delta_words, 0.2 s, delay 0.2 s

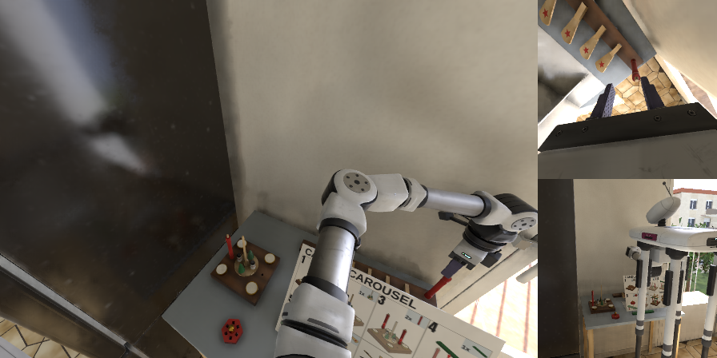R 525 524 289, 0 100 -1, 85 1 53, 46. Base. Camera 1491, 0 58 81, 100 0 0

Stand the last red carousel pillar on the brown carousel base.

R right 17 down 23 tipaway 0 B500500500
